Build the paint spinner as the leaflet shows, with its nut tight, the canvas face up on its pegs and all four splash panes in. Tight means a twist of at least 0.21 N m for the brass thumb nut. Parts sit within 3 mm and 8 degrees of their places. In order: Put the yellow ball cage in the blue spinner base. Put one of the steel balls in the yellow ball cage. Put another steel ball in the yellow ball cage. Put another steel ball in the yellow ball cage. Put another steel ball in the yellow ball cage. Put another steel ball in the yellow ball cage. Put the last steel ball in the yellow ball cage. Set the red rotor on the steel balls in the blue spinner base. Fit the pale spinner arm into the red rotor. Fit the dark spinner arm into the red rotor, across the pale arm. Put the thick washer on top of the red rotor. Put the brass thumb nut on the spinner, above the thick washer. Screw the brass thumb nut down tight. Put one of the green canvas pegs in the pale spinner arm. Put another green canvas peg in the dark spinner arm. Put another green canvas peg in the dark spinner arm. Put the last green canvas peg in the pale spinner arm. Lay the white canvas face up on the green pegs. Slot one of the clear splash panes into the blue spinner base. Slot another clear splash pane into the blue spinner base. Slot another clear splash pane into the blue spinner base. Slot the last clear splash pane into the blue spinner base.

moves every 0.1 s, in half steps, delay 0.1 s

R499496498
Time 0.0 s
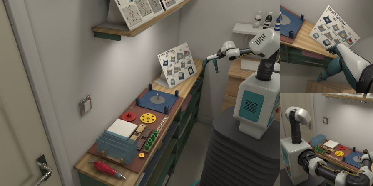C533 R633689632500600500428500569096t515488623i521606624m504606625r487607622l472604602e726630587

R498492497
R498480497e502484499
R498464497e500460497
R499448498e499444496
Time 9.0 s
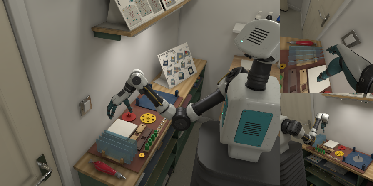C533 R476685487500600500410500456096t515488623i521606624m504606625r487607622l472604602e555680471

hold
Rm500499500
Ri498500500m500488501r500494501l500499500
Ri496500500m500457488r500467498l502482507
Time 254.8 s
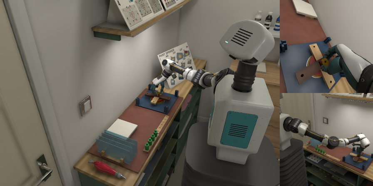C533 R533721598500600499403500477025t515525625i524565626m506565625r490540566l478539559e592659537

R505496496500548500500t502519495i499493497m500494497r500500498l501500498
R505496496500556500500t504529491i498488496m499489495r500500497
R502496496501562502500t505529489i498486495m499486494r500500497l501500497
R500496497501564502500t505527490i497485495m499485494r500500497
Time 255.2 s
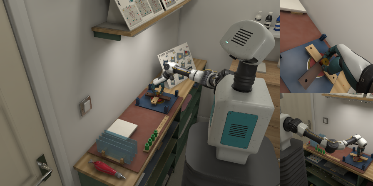C533 R533721598501600499400501507022t514528624i524564625m506566625r490540564l479539558e606660537

R500494497500564500500t504526491i497486495r500500497l500500498
R500494497500564500500t503524491m500486494r500500497l500500498
R500496497500566500500t502517495i498489497m500489496r500500497l500501498
R502496496500570500500t501515495i499491497m500491496r500500497l500501498
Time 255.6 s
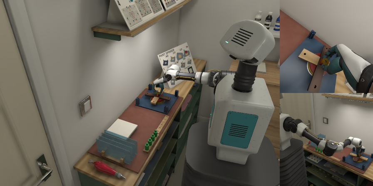C533 R533721598500600499414501551021t516529624i524564625m506566625r490540561l479539555e616659536

R502496496500576500500t501516495i499490497l500501498
R502496496502584499500t502518495i498489497m500489496r500501498l500501498
R500496497502596499500t502521493i497487496m500487495l500501498
R502496496500602500500t502523492i497486495m500486494r499501499
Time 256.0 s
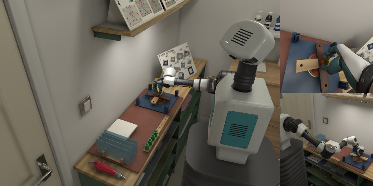C533 R533721598500600500452500588022t515529624i525565626m506566625r491541558l479541552e612669530

R502496496499602498500m499487495r499501499
R502496496500602497500
R502494496500602497500r500502499
R503494495499594498500
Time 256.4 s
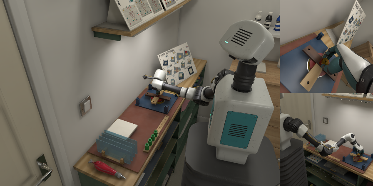C533 R533721598499600500524500597022t516529624i524565625m506566625r490542556l478542551e590680521

R503494495499582498500
R503494495499572498500
R504494492499552498500
R504494492499526498500
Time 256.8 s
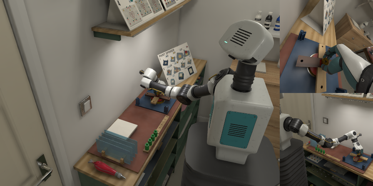C533 R533721599499600500576500566022t516528624i524564625m506565625r490543556l478542551e567673519

hold
hold
R503494495500500500500t500522492i498487496
hold
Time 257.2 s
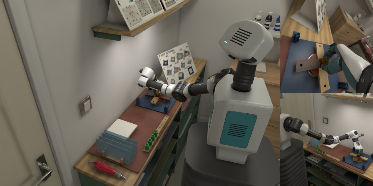C533 R533721599500600500583500556022t516529624i524565625m506565625r490543556l478542551e562670519

hold
hold
R503494495498496501500t500519494i498489497m500490496
R502496493498488501500t500508498i499495499m500496498
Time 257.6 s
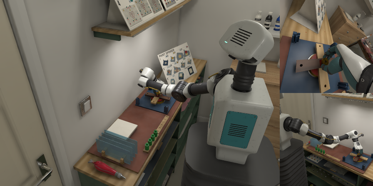C533 R533721599500600501583500556022t516529624i524565625m506566625r490543556l478542551e562669519

R502496493500474500500t500499500i500501500m500501500
R503496495500456500500t500497500i500503500m500503500
R502496496498434501500t499497500
R503496498498418501500
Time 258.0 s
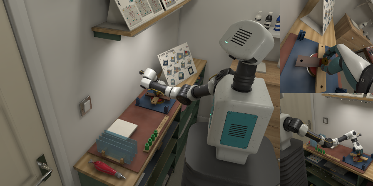C533 R533721598500600501567500574027t517526624i524568626m506568625r490543556l478542551e569675519

R503496498500406500500
R502496499500402500500
R500496497498398501500r500499501l500500501
R500496497498398501500r500499502
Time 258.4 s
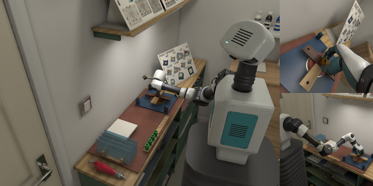C533 R533721598501600500506500600029t516525624i524568626m506569625r490543556l478542551e593680522

R499496496498396501500t499500500r500500504l501498503
R498496497498398501500r500500503
R499494498500412503500i499500500l501498502
R500494500500424503500r500499501l500500502
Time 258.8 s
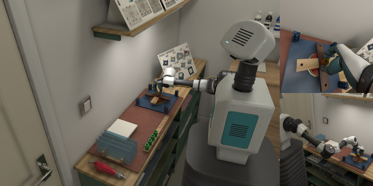C533 R533721598501600500438501578029t515525624i524569626m506569625r490542560l479540554e613668531

R500494500500434503500r500499501
R500494500500436503500r500499501
R500494500498438501500
R502496499500438500500m501500500r500500502l500500502
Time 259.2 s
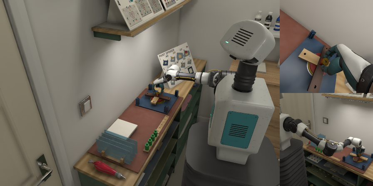C533 R533721598500600500408500540029t515525624i523569626m506569625r490541561l478540556e615659536

R500496497500440500500r500500502
R499496496500444500500r500500502
R499496496500448500500r500500502l500500502
R500496497500450500500r500500502
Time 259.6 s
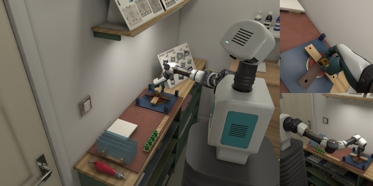C533 R533721598500600500400500499029t515525624i523569626m506569625r490541563l478540558e605660537

R499496496500460500500t500504500i500494500m500495500r500499502
R499494493l501500501
R502496493502506499500t499500500i500495500m500495500
R505496496502530499500t500505499i500497499m500499499
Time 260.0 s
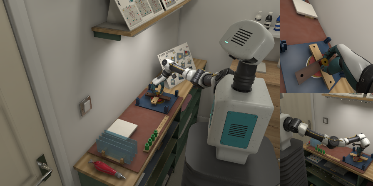C533 R533721598500600499403500477025t515525625i524565626m506565625r490540566l479539559e591659537

R505496496500546500500t502518495i499492497m499495497r500500498l500500498
R505496496500556500500t504528491i498487495m499489495r500500497
R502496496501562502500t505531488i498484494m499486494r500500497l501500497
R501494494501564502500t505529489i497483494r500500497
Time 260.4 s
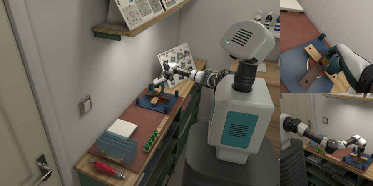C533 R533721598501600499401501511022t514528624i524564625m506565625r490540563l479539558e605660537

R501494494500564500500t505529489m500486494r500500497l501500498
R499494496500562500500r500500497l500500498
R499494496501564502500t505526491i498484495m500487495r500500497l500500498
R501494494503570500500t505525491i498485495m500488495l500500498
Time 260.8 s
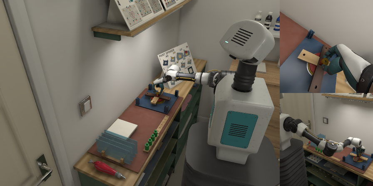C533 R533721598500600499416501554021t514528624i524564625m506565625r491540560l479540555e615660536

R501496494502576499500t504523492i498486495r500501498l500501498
R499496496500586500500t504521493m500488495l500501498
R499496496500594500500i497487496m499489496r499501498
R499494496502600499500t504520494r499501499l500501499
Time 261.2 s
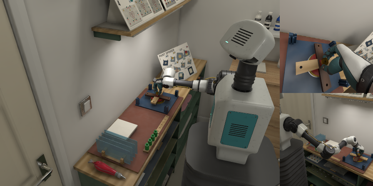C533 R533721598499600500459500591021t515528624i525564625m506565625r491541558l479541552e613669530

R499494496500602497500l500501499
R500496497499602498500t503519494m500490496r500502499
R500496497499604498500t502519494
R499494496500598497500
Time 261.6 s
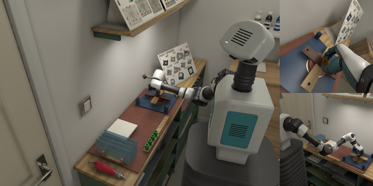C533 R533721598499600499530501595022t516528624i524565626m505564625r490542556l478542551e591680522

R499494496500582497500t502521494
R499494496500572497500
R501494494500556497500
R501494494500530500500
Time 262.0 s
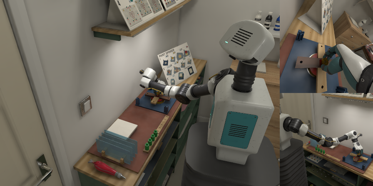C533 R533721598500600500578500563022t516528624i524564626m505564625r490543556l478542551e567673519

R501494494500510500500
hold
Rt502520494m501491497
R501494494500498500500t501511497i499493498m500495498
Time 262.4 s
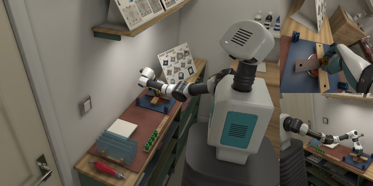C533 R533721598500600500583500556022t516528624i524564626m506564625r490543556l478542551e562669519

R501496494500494500500t500501500i500499500m500499500
R501496494500484500500t500498500i500502500m499502500
R502496496500470500500t500496500i500503500m500503500
R500496497500450500500
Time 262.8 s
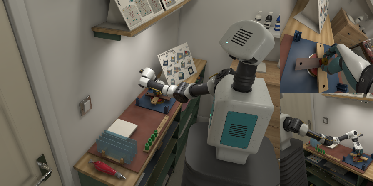C533 R533721598500600500578500563026t516526624i524568626m505566625r490543556l478542551e564671519

R502496499500428500500
R503496498500412500500
R503496498501404502500m500500499
R503496498500402503500i500501500r500499502l500499501
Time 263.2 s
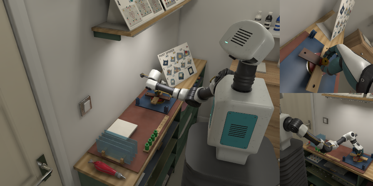C533 R533721598501600500534500594030t516524624i524569626m506568625r490543556l478542551e582680520

R500494497498398501500r500498503l500498502
R500494497498398501500t499501500r500498503l501498503
R500496497500400503500m500500501r500498503l501499505
R499496498500404503500r500500502l500501503
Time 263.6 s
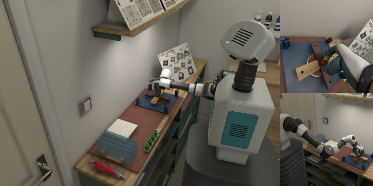C533 R533721598501600500462501592031t516524624i524570626m506569625r490541559l479539554e607674527

R499494498500416503500m501499500r500500502l500500502
R500494500500428503500m501499500r500500502l500500501
R500494500498436501500
R501494502500438500500m500499500
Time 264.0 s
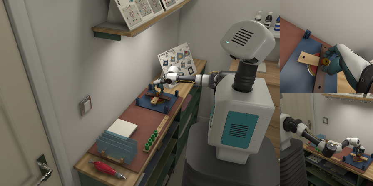C533 R533721598500600500417500555030t515525624i524570626m506569626r490540562l478540557e616662534

R501494502500438500500
R502496499500440500500
R499496496501442502500i500499499r500500502l501500501
R499496496501446502500
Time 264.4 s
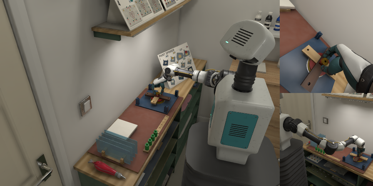C533 R533721598501600500401501515030t515525624i524570626m506568626r490540563l478540557e610659537

R500496497500450500500r500500502l500500502
R500496497500452500500r500500502
R501496494500464500500
hold
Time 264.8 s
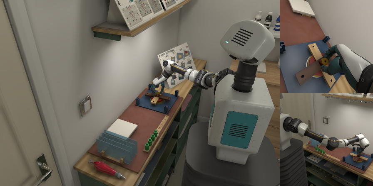C533 R533721599499600500402499479029t515524624i524569625m506568626r490540565l478540559e595660537

R502496493
hold
Rt500501500
R502494496500500500500
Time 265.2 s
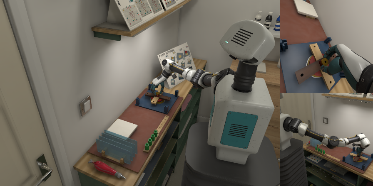C533 R533721598500600500403500475030t515524624i524569625m506568626r490540566l478540559e590659537

Rt500505500i500496500m500495500
R501496494500504500500t500505500
R502496493502514499500t500501500i499496500m500495500
R503496495502528499500t500504499i499500500m500498499
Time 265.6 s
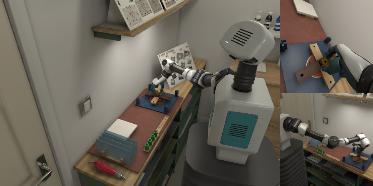C533 R533721599500600500403500478025t515525625i524565625m506565626r490540566l478540559e591659537

R503496495500544500500t502516496i499495499m500493497r500500498l501500499
R503496498500556500500t503527491i499490496m499488494r500500497l501500497
R502496496500560500500t504530489i498486496m499485494r500500497
R501494494501562502500i498487496m499485494r500500497l500500497
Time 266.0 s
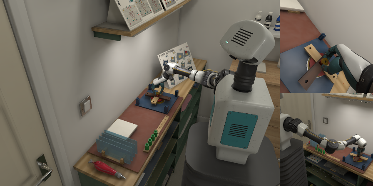C533 R533721598501600500401501511021t514528624i524565625m506565625r490540564l479540557e605660537

R501494494501562502500i498486496r500500497
R499494496501564502500t504527490r500500497l500500498
R499494496500564500500t504524492i498488496m500486494r500500497l501501498
R499496496500570500500t504523492i498489496l501501498
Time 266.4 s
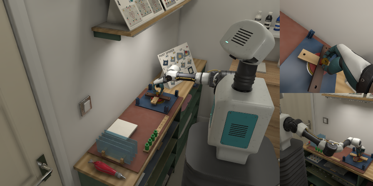C533 R533721598500600500415500553021t514529624i524564625m505565626r490540560l479540555e616659536

R499496496500576500500t504522493i498490497m500487495r500501498l500501498
R499494496500584500500t504521493m500488495l500500498
R500496497500594500500r499501498l500501498
R500496497500602497500t504520494r499501499l500501499
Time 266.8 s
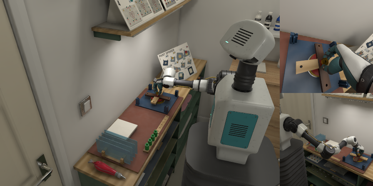C533 R533721598499600500457500590021t514529624i524565625m506565626r491541558l479541552e613669531

R499494496500602497500
R499496496499602498500r500502499
R500496497499602498500t503520494
R499494496500596497500
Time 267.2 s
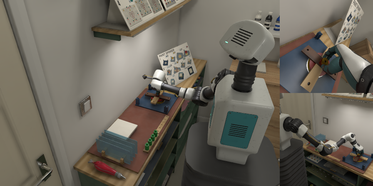C533 R533721598499600500529501596022t515528624i524565625m506564625r490542556l478542551e592680522

R499494496500584497500
R499494496499576498500
R501494494499560498500
R501494494499532498500
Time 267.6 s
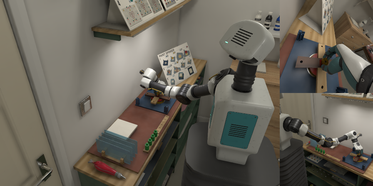C533 R533721598499600500577500563022t515528624i524564625m506564625r490543556l478542551e568674519

R501494494499510498500
R501494494
hold
Rt502512497i499495499m500494498
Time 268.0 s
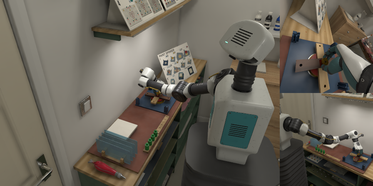C533 R533721598500600500582500557022t515528624i524564625m506564625r490543556l478542551e562669519

R501494494500496500500t500502500i500499500m500499500
R501496494500486500500t500498500i500501500m500502500
R501496494500470500500t500496500i500503500m500503500
R502496496500450500500m500502499
R502496499500430500500
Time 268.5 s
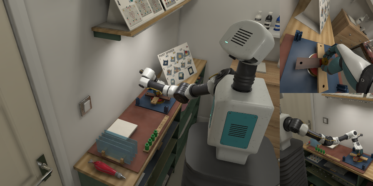C533 R533721598500600500576500565027t515526625i524568626m506567626r490543556l478542551e566673519

R502496499500416500500
R503496498500406500500
R503496498500402503500
R502496496500400503500
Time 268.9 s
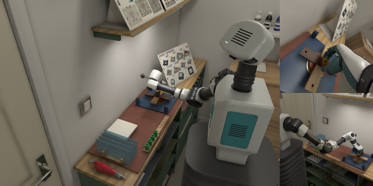C533 R533721598501600500527500596030t515524625i524569626m506568625r490543556l478542551e587680521

R500494497498398501500m500501500r500498503l500500502
R500496497498398501500t500501500r500498506l500499503
R499494498500402503500
R500494500500414503500r500500502
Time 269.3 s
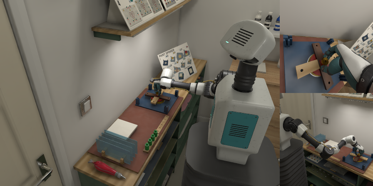C533 R533722598501600500456501590031t515524625i524569626m506569625r490541559l478541553e610671529

R500494500500430503500m500499500r500500501l500500502
R500496500500436503500
R501496502500438500500r500500501
R501494502500438500500l500499501
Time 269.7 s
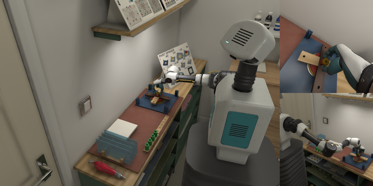C533 R533722598500600500414500552030t515525625i524569626m506569625r490541562l478541556e616660535

R502494499500440500500r500500502l501498502
R500496497500442500500l501499503
R499496496500446500500r500500502
R499496496500450500500r500500502
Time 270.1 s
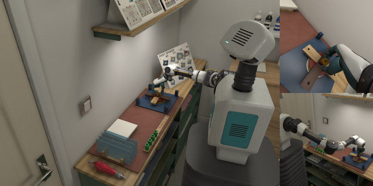C533 R533721598501600500401501511029t515525625i524569626m506569625r490541564l479539558e607660537

R500496497500450500500
R501496494500462500500
R498494491500482500500
R502496493
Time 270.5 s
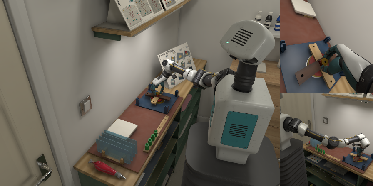C533 R533721599500600500403500477030t515524625i524569626m506569625r490541566l479540559e591659537

hold
hold
Rt500502500
Rt500501500
